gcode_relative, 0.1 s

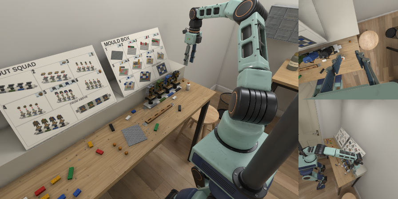R 539 -356 182, 0 1 -100, 9 -100 -1, 55. Base. Camera -64 500 635, 60 -51 -61, -64 -77 1

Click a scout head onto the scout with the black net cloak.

M100 (base) 1.2 -4.4 0.0
